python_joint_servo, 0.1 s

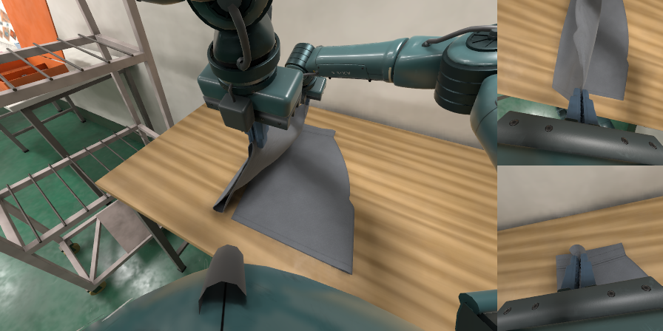R joints 102 21 -119 61 -109 64 81, 705 -245 944, 54 -35 -77, -53 -85 1, 5. L joints 130 14 -99 110 -70 70 62, 364 -45 1071, 27 -16 -95, -53 -85 -1, 2. Torso joints 346. Base. Head -5 46. Camera 110 -7 1274, 69 -6 -72, -9 -100 0
right.servo_j([1.785, 0.358, -2.079, 1.065, -1.896, 1.116, 1.420])
right.gripper.move(0.005)
left.servo_j([2.263, 0.248, -1.734, 1.925, -1.216, 1.225, 1.079])
left.gripper.move(0.002)
torso.move(0.346)
base.move(0.000, 0.000, 0.000)
head.move(-0.087, 0.804)

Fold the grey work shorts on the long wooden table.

right.gripper.move(0.007)
left.gripper.move(0.000)
base.move(-0.001, -0.002, 0.002)
head.move(-0.088, 0.805)
